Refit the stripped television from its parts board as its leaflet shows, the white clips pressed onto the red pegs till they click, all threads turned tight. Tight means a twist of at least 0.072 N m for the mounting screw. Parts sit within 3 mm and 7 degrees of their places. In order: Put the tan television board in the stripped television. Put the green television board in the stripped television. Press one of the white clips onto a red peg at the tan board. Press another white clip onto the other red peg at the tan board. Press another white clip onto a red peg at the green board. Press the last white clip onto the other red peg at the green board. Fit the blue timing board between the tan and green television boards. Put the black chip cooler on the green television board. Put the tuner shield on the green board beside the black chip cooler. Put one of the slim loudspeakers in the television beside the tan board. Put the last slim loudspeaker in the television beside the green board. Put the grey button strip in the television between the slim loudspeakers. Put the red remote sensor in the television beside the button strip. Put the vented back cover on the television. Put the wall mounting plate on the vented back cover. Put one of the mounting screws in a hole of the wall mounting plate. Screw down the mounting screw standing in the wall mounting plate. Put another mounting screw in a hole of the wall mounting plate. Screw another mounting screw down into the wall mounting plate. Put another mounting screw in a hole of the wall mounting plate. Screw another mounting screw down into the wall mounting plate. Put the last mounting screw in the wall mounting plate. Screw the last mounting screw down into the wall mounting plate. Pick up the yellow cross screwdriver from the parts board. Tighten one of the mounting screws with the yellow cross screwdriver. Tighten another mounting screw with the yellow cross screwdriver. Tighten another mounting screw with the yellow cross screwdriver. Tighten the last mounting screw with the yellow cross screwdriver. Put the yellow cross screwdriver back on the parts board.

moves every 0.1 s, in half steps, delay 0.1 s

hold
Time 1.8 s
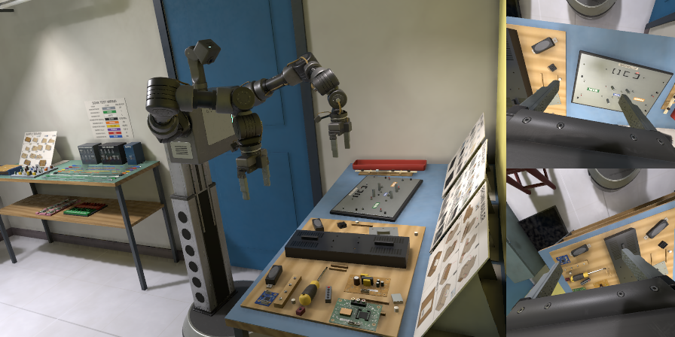C517 R485618561500600500557500582110e425532562 L571622650500600500556500583110e553538708

R500496500 L500496500
R500486500e500486500 L500486500e500486500
R500476500e500476500 L499476502e500476500
R499480502e500478500 L499480502e502478501
hold
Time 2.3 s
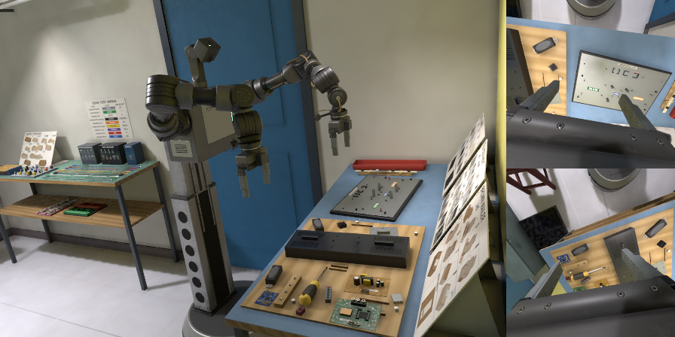C517 R485615561500600500557500582110e425529562 L571619650500600500556500583110e552536708

R500500500
R501500498
hold
hold
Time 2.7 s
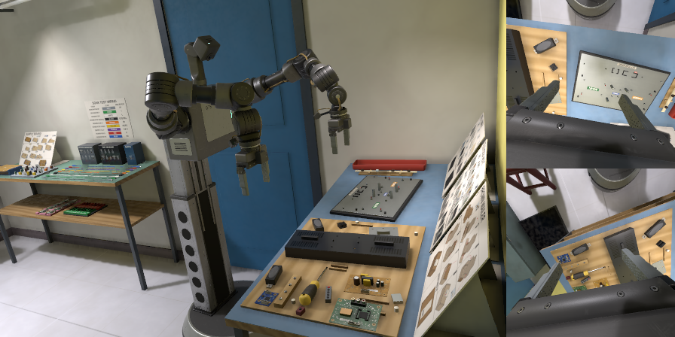C517 R485615561500600500557500582110e425528562 L571619650500600500556500583110e553535708

hold
hold
hold
R503520493500500500492 L496482516500504500500
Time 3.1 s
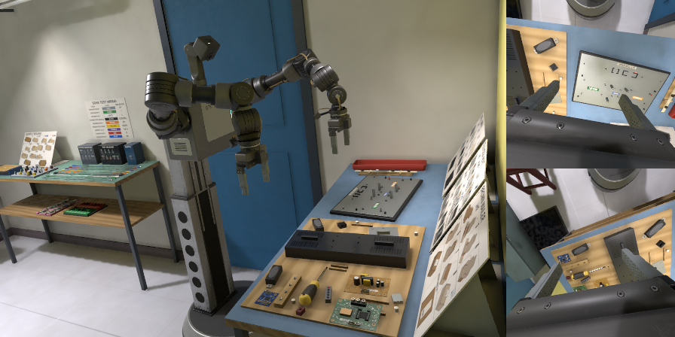C517 R484614561500600500557500582110e425528562 L571618650500600500556500583110e553535708

R505544487500500500476 L489464537500508500500
R507572479 L484442558500512500500e507444566
R509588473500502500460 L478428573500516500500e500428578
R511602468500502500460e522576483 L474418582500518500500e497426590
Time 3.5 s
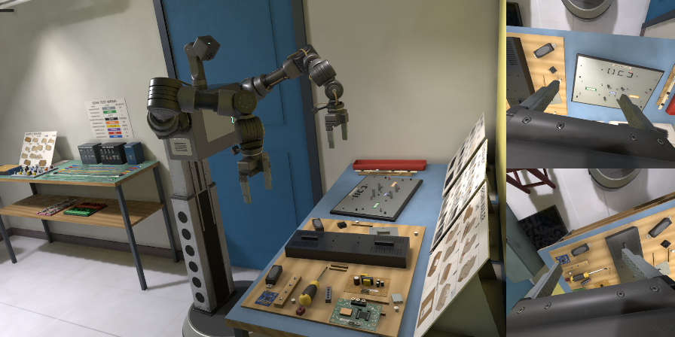C517 R486623558500600500557500582110e427533561 L569612656500600500561500580110e554529715

R512604466498502499460 L473416584500518500500e492430590
R511602468498502499460 L476418583501518503500e479426586
R511592470499500497462e518576493 L476416583501518503500e470428585
R508574477e511568494 L475416585502518501500e468440586
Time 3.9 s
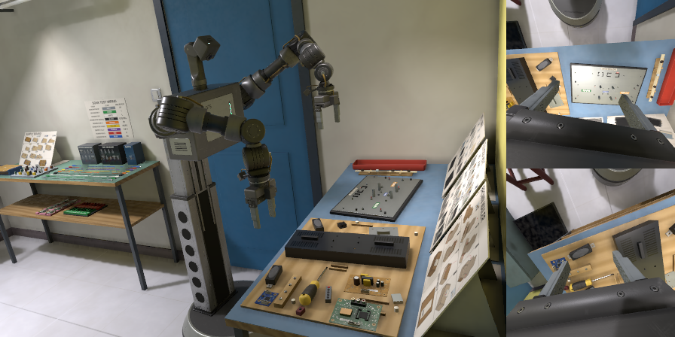C517 R488644551499600500558500582071e433548558 L564595673501600499570500571110e552513734

R504548484 L473416584502518501500e460440585
R503524493 L472416586502520501500e450438583
L475416585502518501500e449446580
R500500500500502500500 L476420583502518501500e451458575
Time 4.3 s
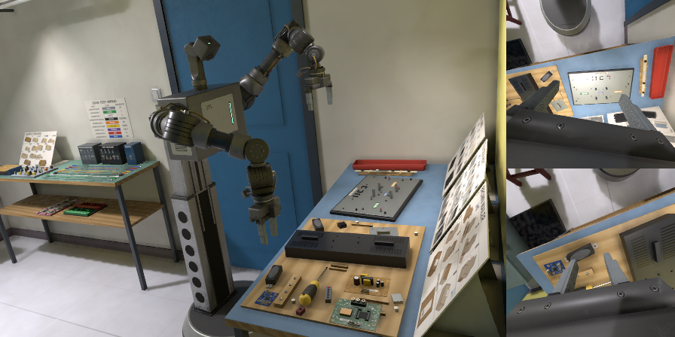C517 R489655548500600500558500582048e435557558 L559578691501600499579500561110e544501752

L477426575501516503500e452464567
L482442558501512503500e453468550
L488460538502510501500e454470531
L493478521
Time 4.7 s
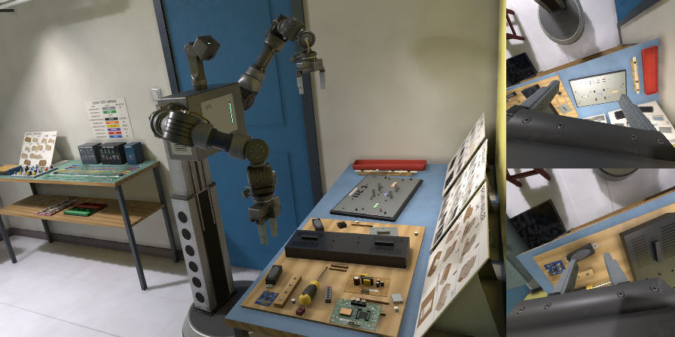C517 R489655548500600500558500581048e435558558 L554563706500600499586500551110e534493767

hold
R500500500
hold
hold
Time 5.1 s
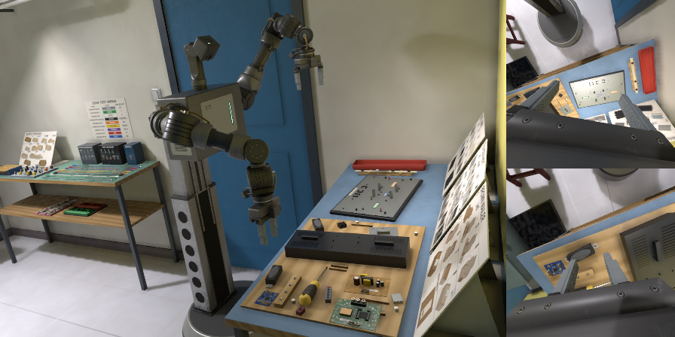C517 R489655548500600500558500581048e435558558 L553560708500600500587500549110e531491769

hold
B500500496
B500500484
B500500466
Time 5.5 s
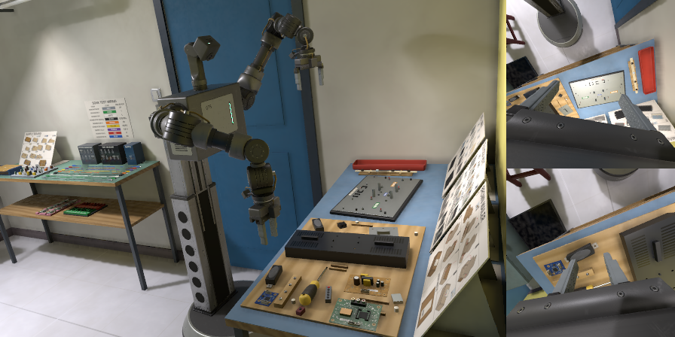C517 R489655548500600500559500581048e435558558 L554561708500600500587500549110e531491768

R497500497 L500498496 B500500450
R493502495 L497498492 B500500439
B500500433
R496500500 L496500498 B500500431
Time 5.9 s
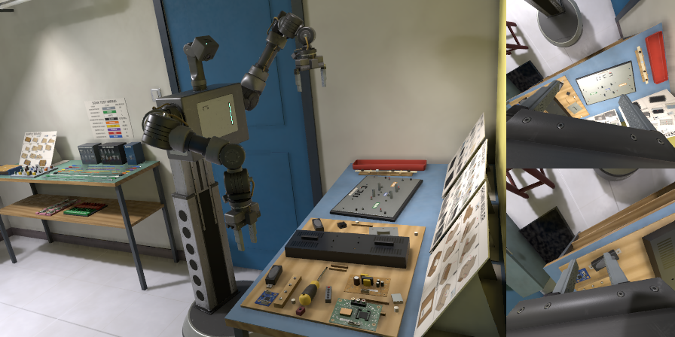C517 R467655541500600500568500573048e415558558 L553561691500600500593500538110e538491754

B500500437
B500500446
B500500460
R504500502 B500500478
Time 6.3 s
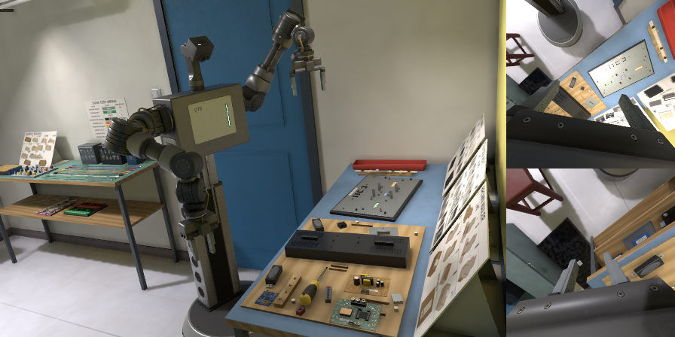C517 R434655535500600500581500559048e387558562 L546561667500600500598500520110e544491732

L503500503 B503500493
R506498501 L504500506 B514500501
R506498501 B528500502
B542500500
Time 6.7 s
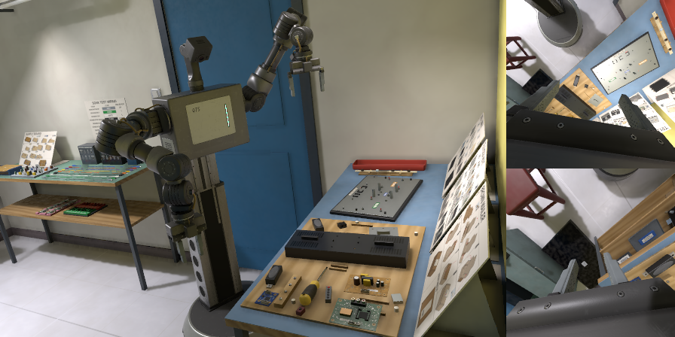C517 R429655534501600500583500556048e382558562 L545560662501600500599500516110e546491726

L509506484 B552500500
B559500500
B563500500
B560500500
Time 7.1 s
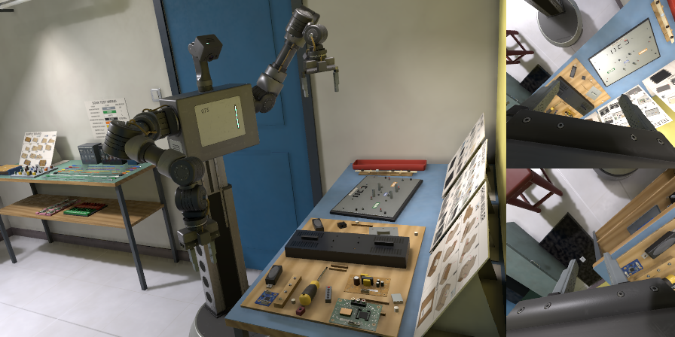C517 R442655517500600500583500556048e395558545 L558561645500600500599500516110e558491709

B555500500
B544500500
B531500500
B517500500
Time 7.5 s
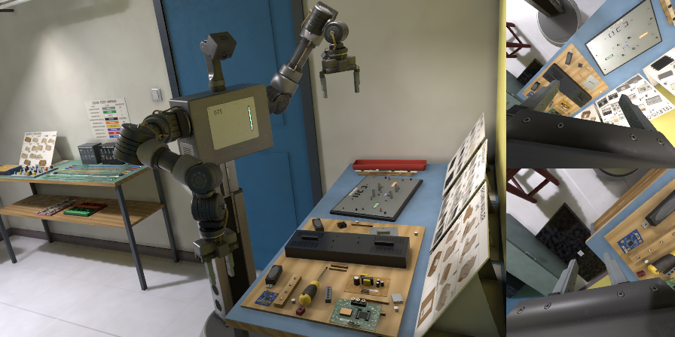C517 R455656498500600500583500556048e408558526 L572561625500600500599500516110e571491690

B505500504
B500500514
B499500529
R506498501 B500500543
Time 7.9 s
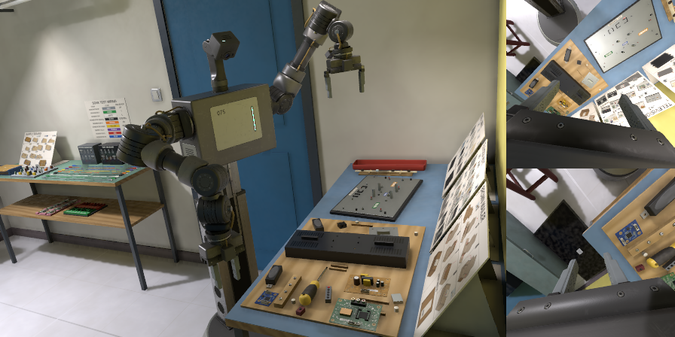C517 R459655495500600500582500557048e412558522 L574560624500600500598500517110e573491689

R510502498 L509504499 B500500554
B500500564
R501500503 L502500505 B500500572
R498496504500498500500 B500500577
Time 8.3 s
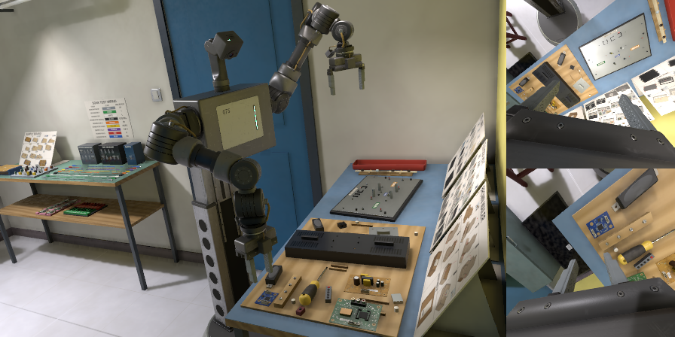C517 R486656497500600500573500568048e435558518 L580561642500600500595500532110e569491706

B500500578
B500500575
B500500571
B500500565
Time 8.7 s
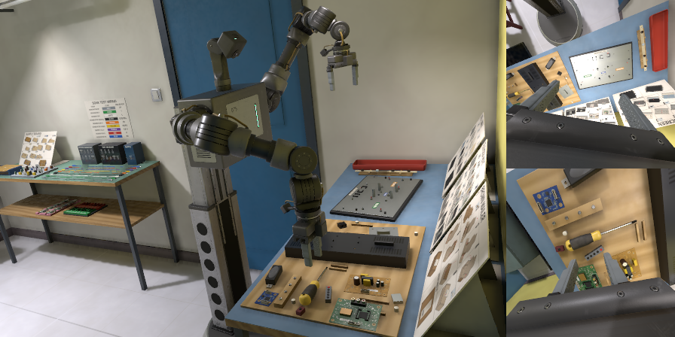C517 R523655510500600500555500584048e469558518 L582561673500600500585500552110e558491732

B500500556
R497498501 B500500543
B500500530
R497500497 L498498495 B500500516
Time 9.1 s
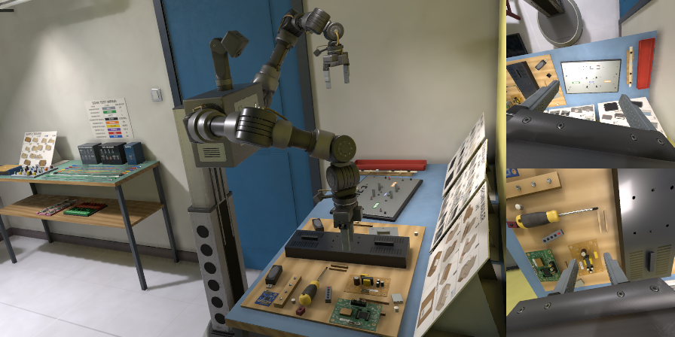C517 R549655523500600500540500591048e494558523 L580561694500600500576500565110e546491748

R495502496500502500500 L499500493
hold
hold
hold
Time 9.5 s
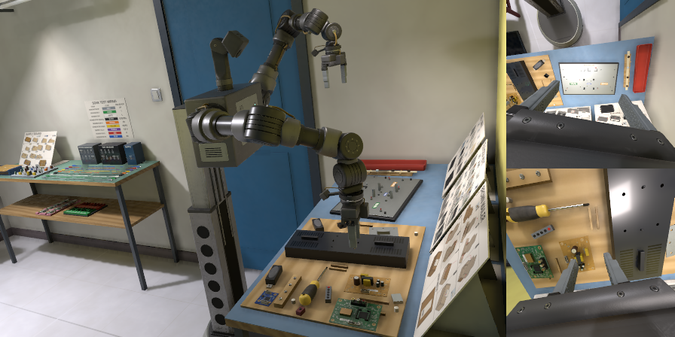C517 R552655526500600500539500592048e498558524 L579561697500600500574500568110e544491750

L501500503
hold
hold
hold
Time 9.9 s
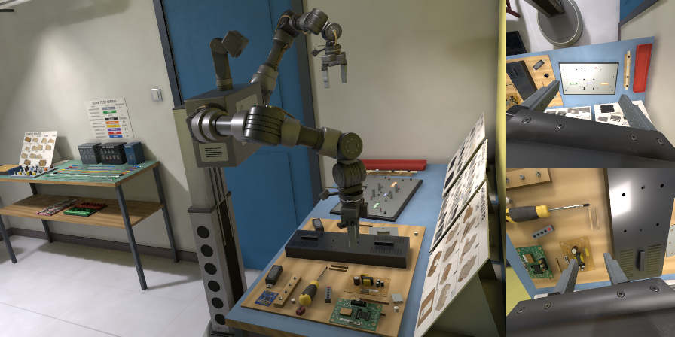C517 R552655526500600500539500592048e498558523 L579561697500600500574500568110e544491750

R508512475500502500500
R517528451
R522554438500504500500
R523570440
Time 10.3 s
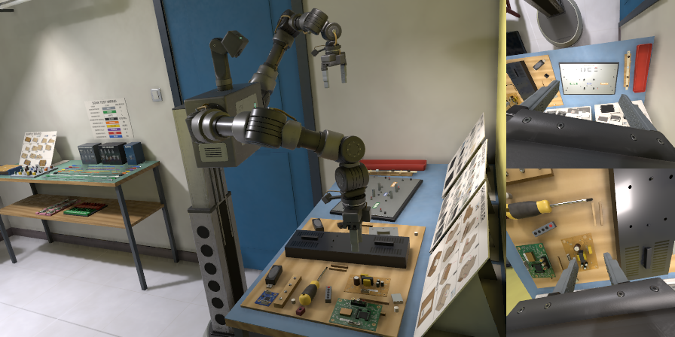C517 R554658521500600500540500592048e499560524 L579560697500600500574500568110e544491750

R515570459
R508556482
R500534496
R498514499
